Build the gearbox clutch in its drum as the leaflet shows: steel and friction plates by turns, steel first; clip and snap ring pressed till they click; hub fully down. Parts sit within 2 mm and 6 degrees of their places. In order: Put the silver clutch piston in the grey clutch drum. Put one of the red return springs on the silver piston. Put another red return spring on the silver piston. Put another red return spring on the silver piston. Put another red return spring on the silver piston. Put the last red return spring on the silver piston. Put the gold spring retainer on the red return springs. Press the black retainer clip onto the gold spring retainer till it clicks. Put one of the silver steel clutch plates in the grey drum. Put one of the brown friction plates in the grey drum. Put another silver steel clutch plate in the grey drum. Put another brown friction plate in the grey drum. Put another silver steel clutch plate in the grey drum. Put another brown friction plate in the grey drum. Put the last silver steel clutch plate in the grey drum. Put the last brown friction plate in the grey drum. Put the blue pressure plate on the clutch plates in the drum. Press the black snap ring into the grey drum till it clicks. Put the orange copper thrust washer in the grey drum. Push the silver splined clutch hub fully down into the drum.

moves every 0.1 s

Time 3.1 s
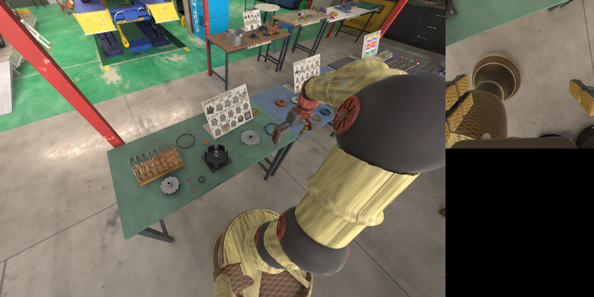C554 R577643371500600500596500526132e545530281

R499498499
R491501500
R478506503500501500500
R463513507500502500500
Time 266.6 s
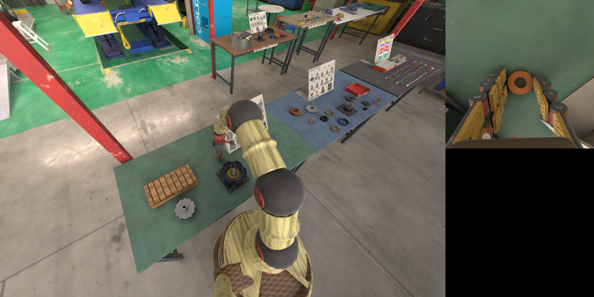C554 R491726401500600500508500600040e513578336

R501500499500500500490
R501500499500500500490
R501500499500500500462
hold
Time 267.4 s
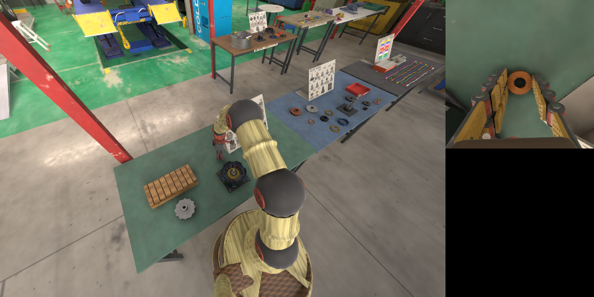C554 R492724401500600500508500600036e514576334

R508451486
R516447472
R523454459
R528465450
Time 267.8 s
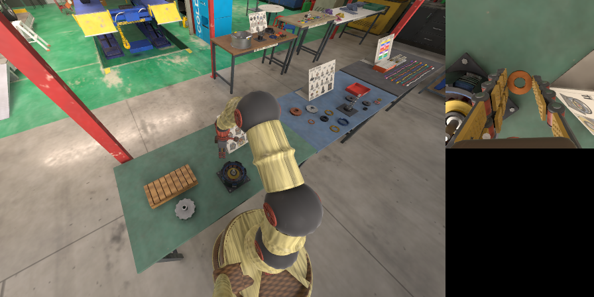C554 R497705390499600501508499600036e520560320

R531475447498500499500
R531484446
R529490449
R522499459
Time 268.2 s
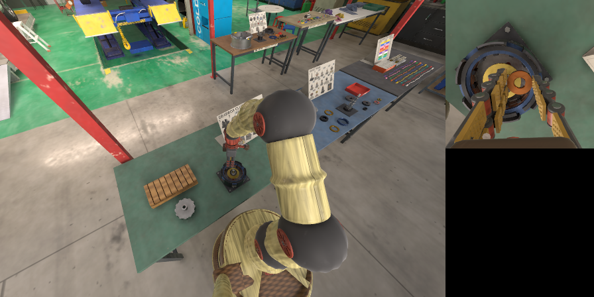C554 R509698369500600501508499600036e527549303

R515506472
R508506486
hold
hold
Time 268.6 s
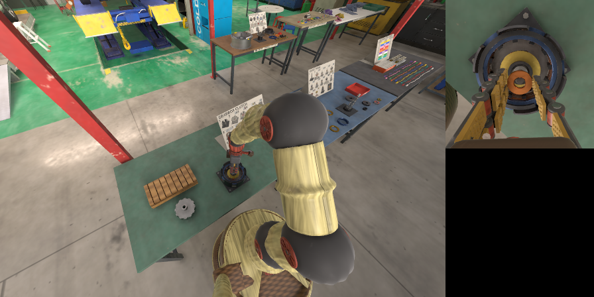C554 R513700362500600500508500600036e528548300

hold
hold
hold
R502504499
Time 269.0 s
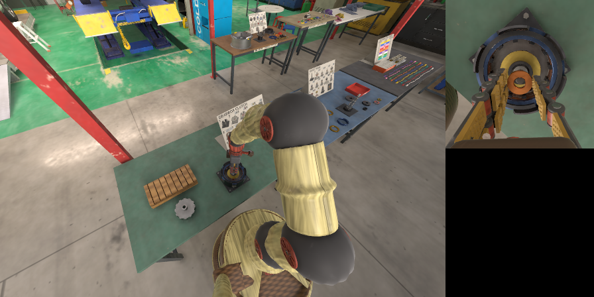C554 R513700362500600500508500600036e528548300

R502510499501500499500
R502516499
R501519499
R501518498
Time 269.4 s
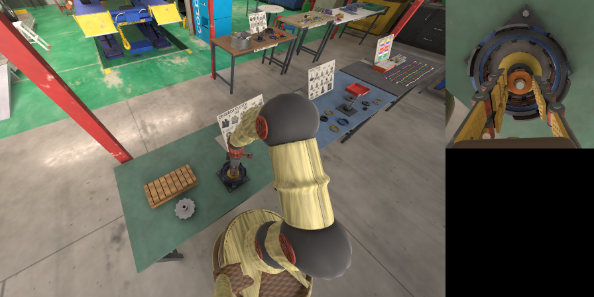C554 R513706362501600500508499600036e527551304

R501512498
R501505498
hold
hold
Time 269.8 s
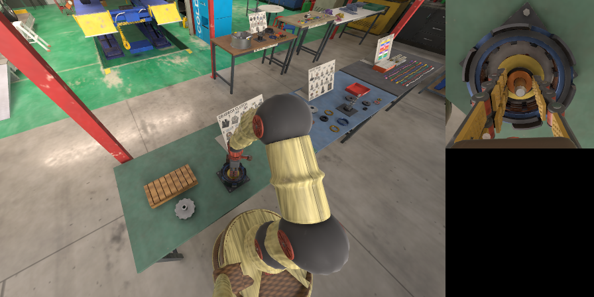C554 R513710362501600501508499600036e526553306

R501499499500500500515
R501499499500500500508
hold
hold
hold
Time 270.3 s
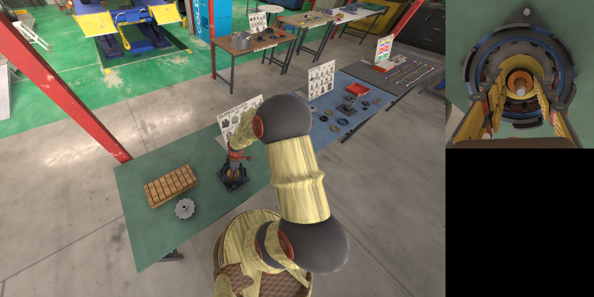C554 R513710362501600501508499600044e526553306

hold
R501497499
R502488499
R501476499
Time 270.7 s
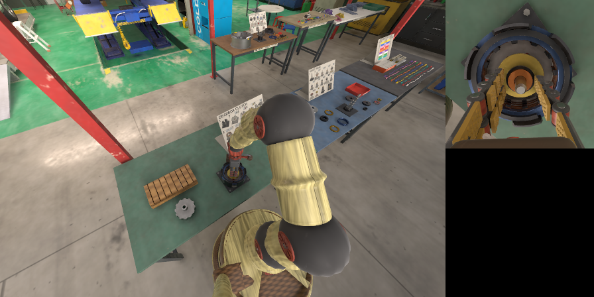C554 R513707361501600501508499600044e527552305

R501460499
R499448497
R496441493
R492442488
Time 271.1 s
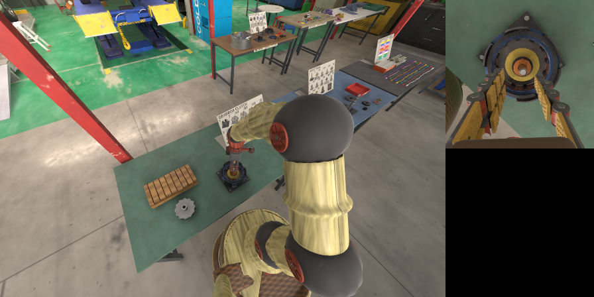C554 R512686360501600502508498600044e530543290

R483453476
R473468464
R465484456
R460494454
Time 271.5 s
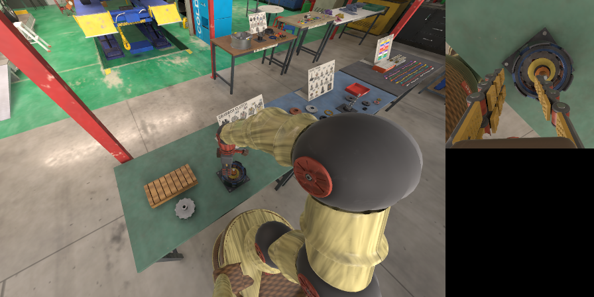C554 R499674345502600502508498600044e532537274

R457499455
R455499457
R453499459498499502500
R451499461
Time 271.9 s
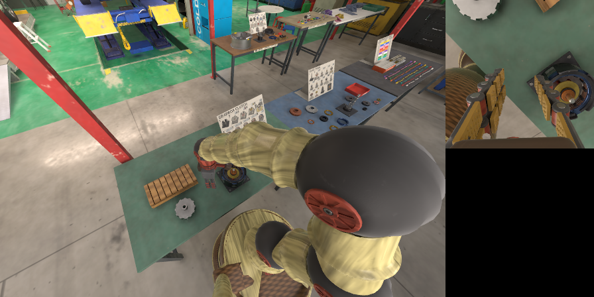C554 R480674328502600502507498600044e531536268

R449499465
R447499468
R444500471
R445504473
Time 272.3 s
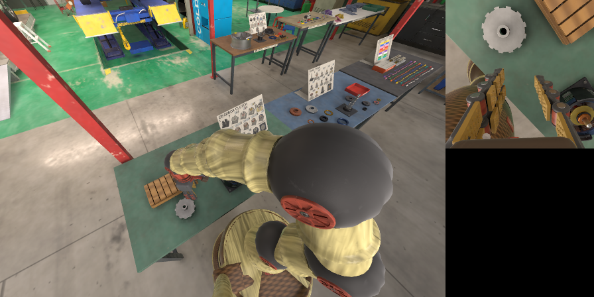C554 R457675315502600501507499600044e524537270

R454521478
R465539484
R479550490499500502500
R490550495
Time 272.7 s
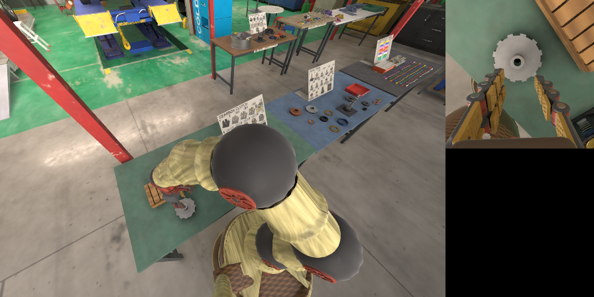C554 R444691309502600500507500600044e508543276

R498542497
R501530498
R501515498500500502500
hold
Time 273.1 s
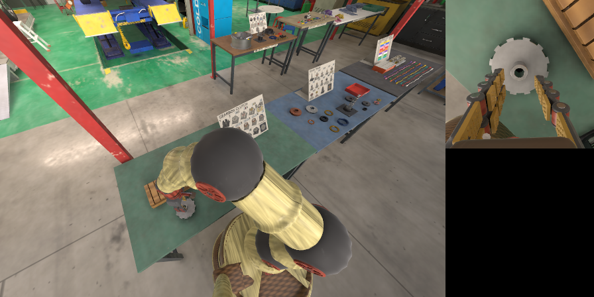C554 R444702309500600500507500600044e499549280

R501499500
hold
hold
hold
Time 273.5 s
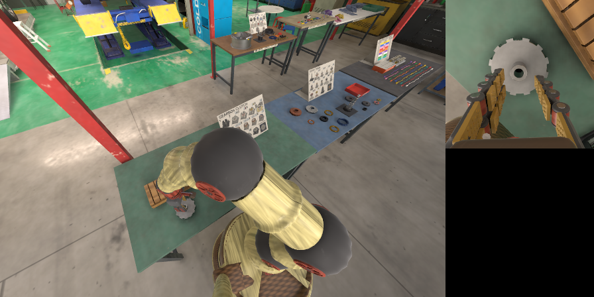C554 R443703309500600500507500600044e499549281

R499507499
R498515499
R499520499
R500519499
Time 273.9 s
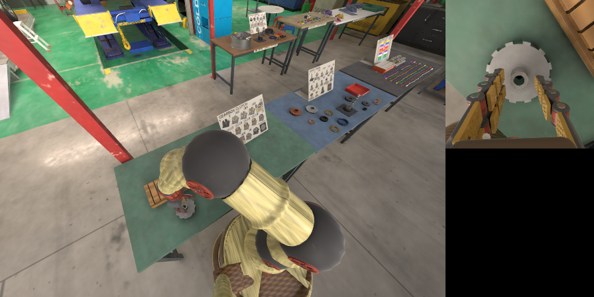C554 R442709309500600500507500600044e495552283

R502516499
R502510499
R502504499
hold
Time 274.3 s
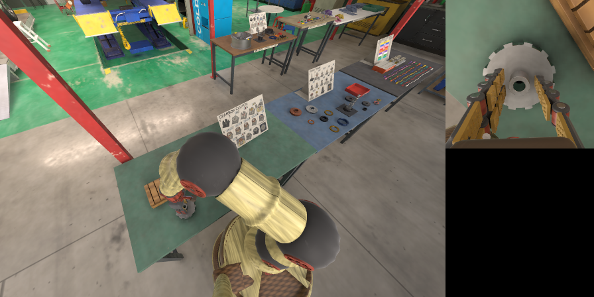C554 R443714309500600500507500600044e492555284

R501499499500501500500
hold
R501498499500500500500
R501498499500500500460
R501498499500500500460
R501499499500500500460
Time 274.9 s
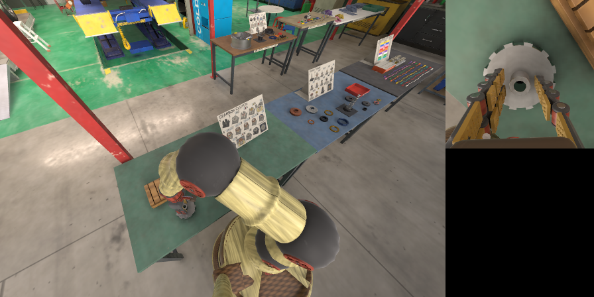C554 R443714309500600500508500600044e491555284

hold
hold
R502498500500500500460
hold
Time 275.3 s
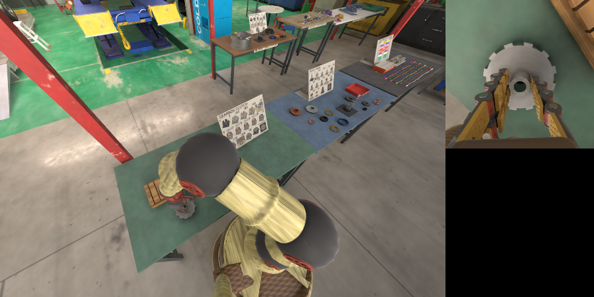C554 R443714309500600500508500600028e491556284

Re504504497
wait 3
R501498499
hold
hold
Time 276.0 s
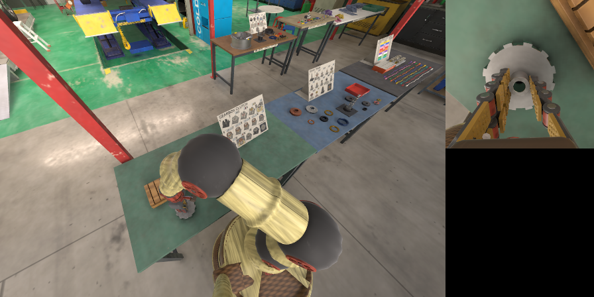C554 R443714309500600500508500600028e492556284

R501492499
R502484500
R505464504501499501500
R513448509
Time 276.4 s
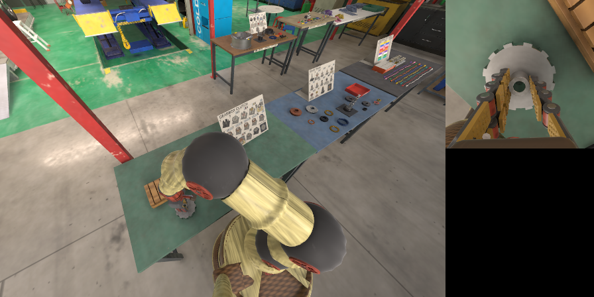C554 R444708309500600500507500600028e497552282

R527443519500498501500
R539452528500498500500
R547466535500498499500
R550477539500498499500
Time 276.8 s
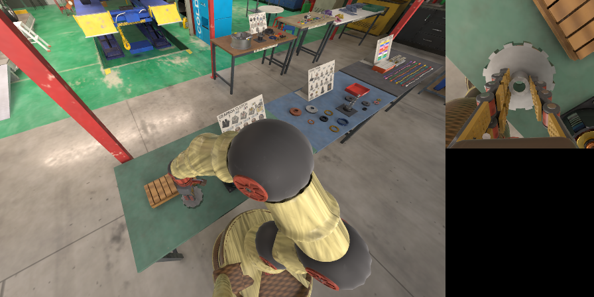C554 R458690320499600500504500600028e514543279

R552485540500498499500
R554488540501497499500
R555490539
R555490539501498499500
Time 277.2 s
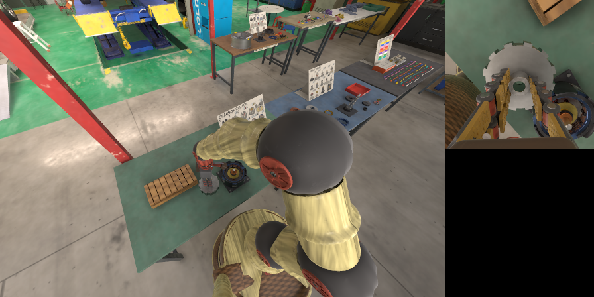C554 R480686337499600499501501600028e524540280

R555491540501497499500
R554492541
R552494539501498499500
R548497536
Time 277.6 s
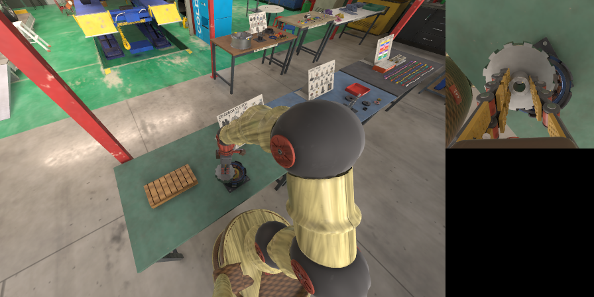C554 R502684353499600499497501600028e529540285

R538503527501499499500
R526507518501499499500
R514504508
Re500506504
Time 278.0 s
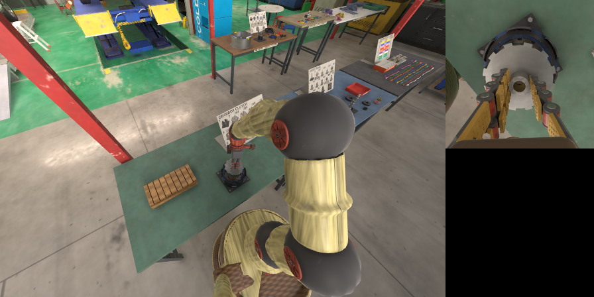C554 R513687361499600499496501600028e530542291

hold
R500496499
R501498500
R500502501
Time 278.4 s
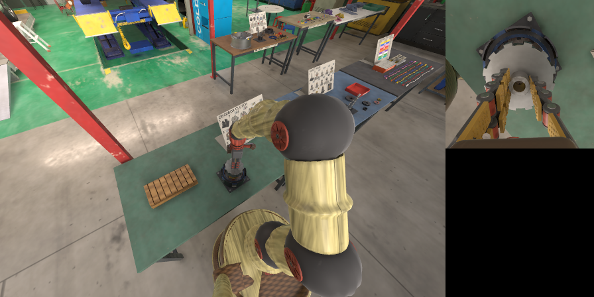C554 R513687362500600500496500600028e531543291

R499506501
R500510499
R501511499499500500500
R501511499
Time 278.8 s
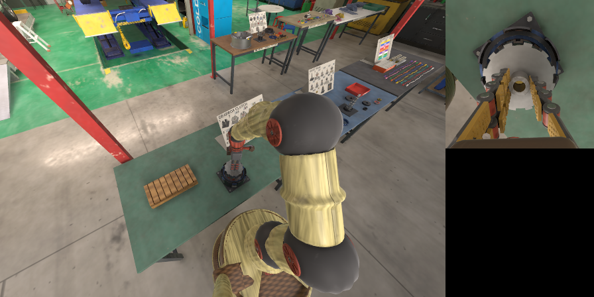C554 R513693362500600499496501600028e530545295

R501511499
R501511499
R501511499
R501511499
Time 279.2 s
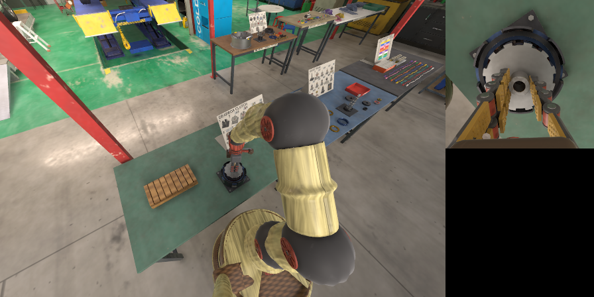C554 R513699362500600499496501600028e528548300

R501511499
R501510499
R500508500
R500503499
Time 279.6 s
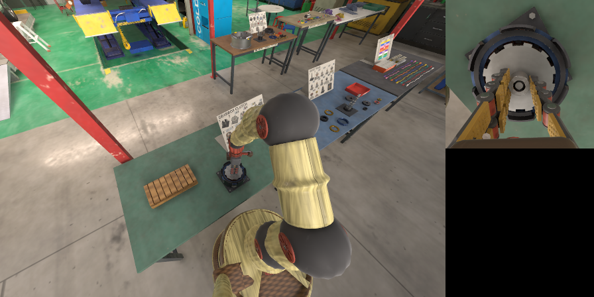C554 R513705362500600499496501600028e527551304

hold
R500498499
hold
R500501499500500500516
hold
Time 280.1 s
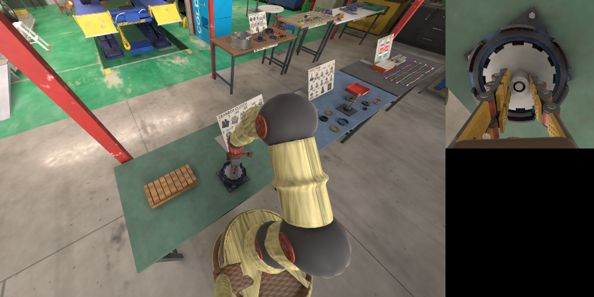C554 R513705363500600500496501600028e527551304

hold
hold
R501499499
hold
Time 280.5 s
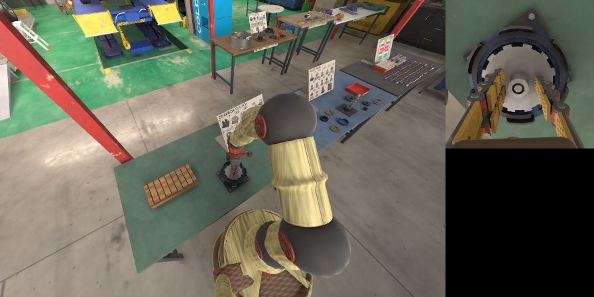C554 R513706362500600499496501600044e527551304

R502496498
R501488499
R501477500
R501464499
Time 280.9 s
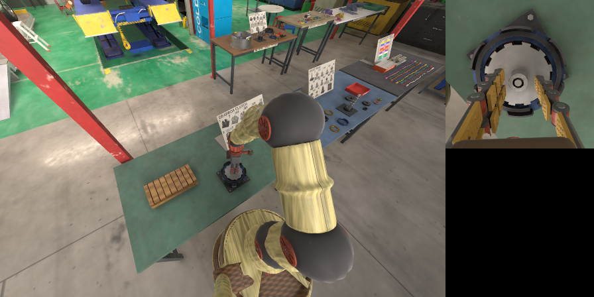C554 R513699362500600499496501600044e528549301

R502456498
R501457499
R501466500
R501481500
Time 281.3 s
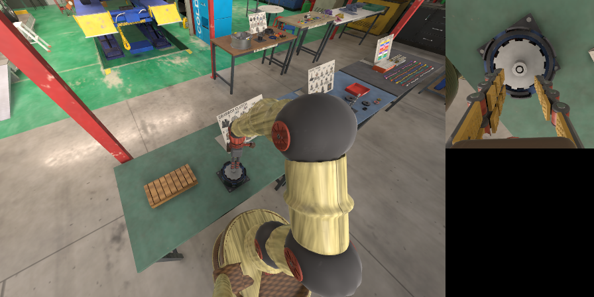C554 R513684363500600500496500600044e531542291

hold
hold
hold
hold
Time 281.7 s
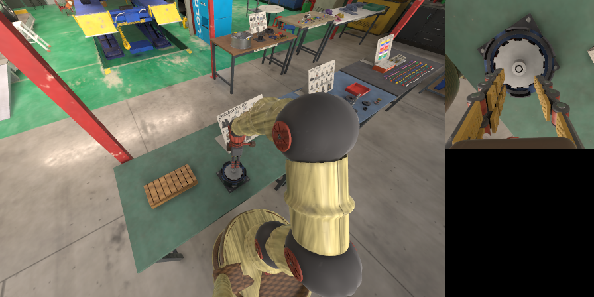C554 R513683362500600499496501600044e531542290

hold
hold
hold
hold
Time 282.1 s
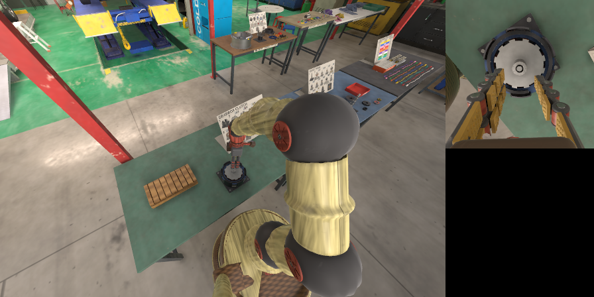C554 R513683363500600499496501600044e531542290

hold
hold
hold
hold
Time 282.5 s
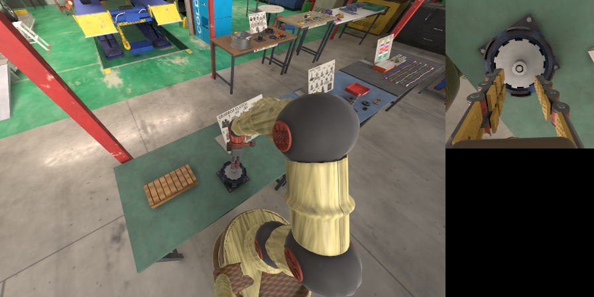C554 R513683362500600499496501600044e531542290

done
